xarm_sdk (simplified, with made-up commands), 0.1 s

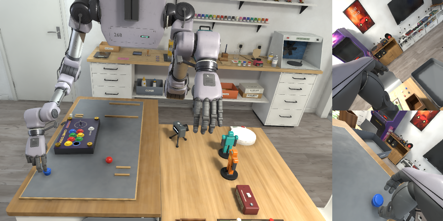R 376 -361 946, 0 0 -100, 95 30 0, 41, tips 15 19 124, 23 75 126, 5 75 125, -11 40 66, -27 37 60. L 589 255 1362, 0 0 -100, -100 0 0, 96, tips 15 12 123, 26 -105 124, 5 -106 125, -16 -106 122, -40 -102 103. Base. Camera 1205 138 1723, -87 3 -48, 0 100 7
right.set_servo_cartesian([376.0, -361.3, 945.5, 179.9, 0.0, 107.5])
right.set_gripper_position(361)
right.move_thumb(15.2, 19.1, 124.4)
right.move_index(23.0, 74.7, 125.7)
right.move_middle(5.0, 75.0, 125.4)
right.move_ring(-11.3, 40.1, 66.5)
right.move_little(-27.0, 37.4, 59.9)
left.set_servo_cartesian([589.4, 255.4, 1362.3, -180.0, 0.0, -90.0])
left.set_gripper_position(850)
left.move_thumb(15.0, 12.0, 123.1)
left.move_index(25.9, -105.4, 124.4)
left.move_middle(5.0, -106.2, 125.3)
left.move_ring(-16.1, -106.3, 121.7)
left.move_little(-39.7, -102.0, 103.2)
base.move(0.0, 0.0, 0.0)

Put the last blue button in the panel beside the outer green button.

right.set_servo_cartesian([374.3, -355.0, 922.9, 179.9, 0.0, 107.5])
right.set_gripper_position(364)
right.move_thumb(15.3, 19.2, 124.5)
right.move_index(23.2, 74.9, 125.8)
right.move_middle(5.0, 74.4, 125.6)
right.move_ring(-11.3, 39.4, 65.9)
right.move_little(-27.0, 37.4, 60.1)
left.set_servo_cartesian([589.4, 255.6, 1362.3, -180.0, 0.0, -90.0])
